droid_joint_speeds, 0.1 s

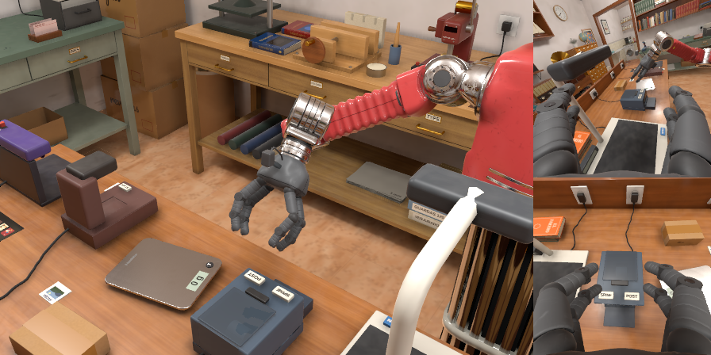R joints 27 56 -7 126 -131 85 -59, 538 -362 236, 72 5 -70, 6 -100 -1, 64, tips 18 -41 146, 18 40 147, -18 40 147, -18 -40 147. L joints 35 36 -10 140 -100 60 -109, 417 66 395, 40 -91 -12, -88 -35 -31, 126, tips 18 74 147, 18 -74 147, -18 -74 147, -18 74 147. Torso joints 465. Camera 1110 111 835, -66 -52 -54, -62 78 -1

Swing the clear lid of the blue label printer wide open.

[-0.03, -0.18, -0.32, -0.16, -0.39, -0.08, 0.12, 0.49, 0.000, 0.000, 0.000, 0.000, 0.000, 0.000, 0.000, 0.000, 0.000, 0.000, 0.000, 0.000, 0.00, 0.00, 0.00, 0.01, 0.00, 0.00, 0.00, 0.00, 0.000, 0.000, 0.000, 0.000, 0.000, 0.000, 0.000, 0.000, 0.000, 0.000, 0.000, 0.000, 0.001]
